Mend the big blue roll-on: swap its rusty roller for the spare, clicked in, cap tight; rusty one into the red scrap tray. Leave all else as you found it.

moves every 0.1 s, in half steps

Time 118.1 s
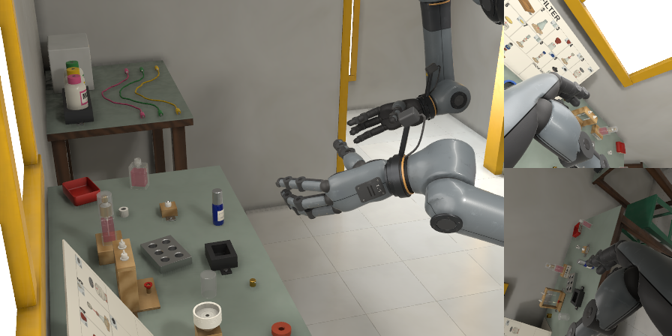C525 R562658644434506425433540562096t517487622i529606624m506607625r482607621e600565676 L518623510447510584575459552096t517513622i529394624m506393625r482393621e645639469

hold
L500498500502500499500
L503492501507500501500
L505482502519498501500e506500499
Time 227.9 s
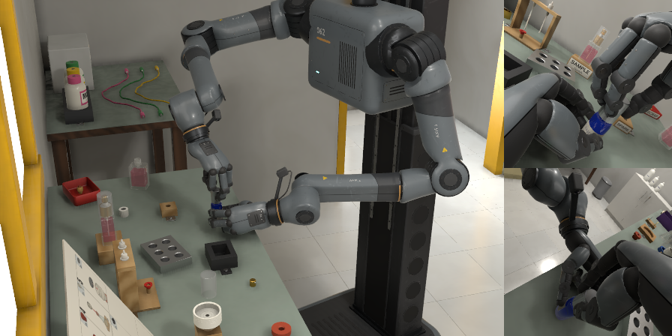C525 R471697634500600501555501416015t517526624i524555624m506559624r487541558e454631740 L471713634433534566570501571019t517475623i525438625m506440624r486457556e607686634

R497504495499588503500e515548544
R496504493499590503500r500501499
R494504494497594504500
R494502494497596504500
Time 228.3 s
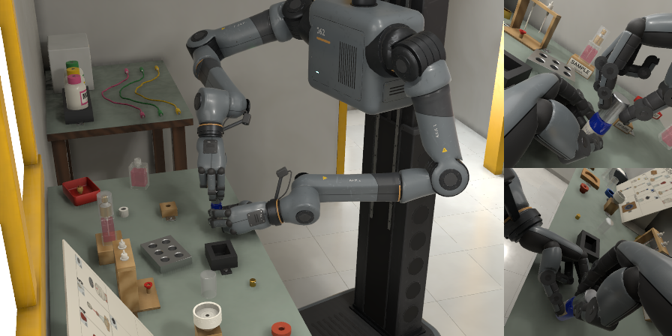C525 R471697633501600501500501400015t517526624i524555624m506559624r486542556e458642747 L471713634433534566570501571019t517475623i525438625m506440624r486457556e607687634

R493502495499598503500
R491502496500598504500
R492500498500598504500
R493500499500596504500e525536429
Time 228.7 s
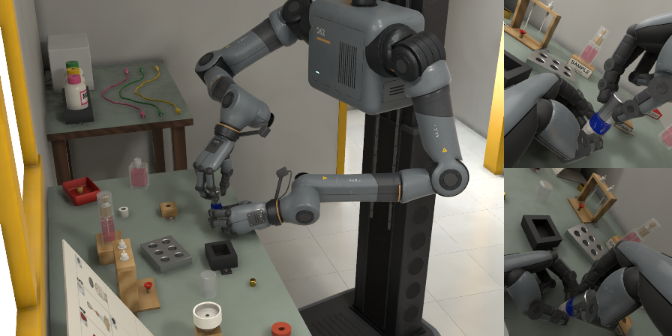C525 R470698633501600500427501432015t517526624i524555624m506559624r486543556e465656739 L471713634433534566570501571019t517475623i525438625m506440624r486457556e607687634

R491500500500596504500e525526420
R494498501502572504500e523520437
R498498501502534504500
hold
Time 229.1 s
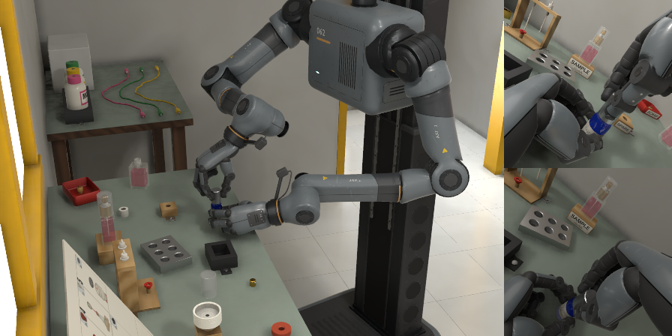C525 R469698633501600499403501475015t517526624i524555624m506559624r486543556e469660728 L471713634433534566570501571019t517475623i525438625m506440624r486457556e607687634

Rt501515496i500495498m500492497
hold
Rt500507498i500498499m500496498
Rt501500500i500499500m500500499
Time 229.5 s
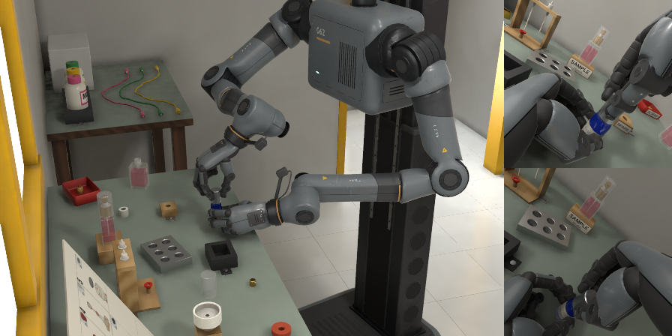C525 R469698633500600500403500476015t517526624i524555624m506560625r486543556e469660727 L471713634433534566570501571019t517475623i525438625m506440624r486457556e607687634

R497500499502498499500t500499500i500501500m500501500
R497500499502496499500t500499500i500501500m500502500
R500500500500486500500t500499500i500502500m500502500
R502500499500468500500t500498500i500504500m500503500
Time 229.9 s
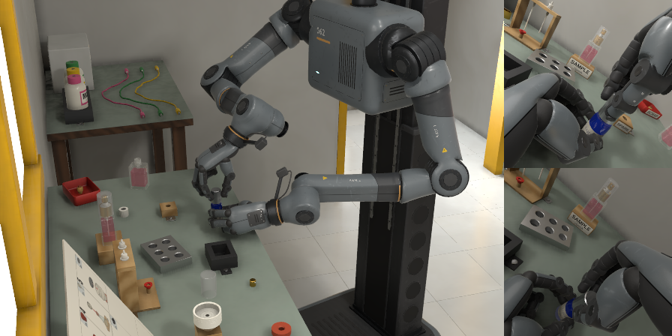C525 R469698633500600500404500471020t516523624i524557624m506562624r486543556e468660728 L471713634433534566570501571019t517475623i525438625m506440624r486457556e607687634

R502502499499440498500t500494500i501514500m500509500r500499504
R504502498501414497500t500494499i501514500m500509500r500498506e467460566
R504502500501400497500r500498507
R504500500501394497500t500501500r500499506 Lt505455478
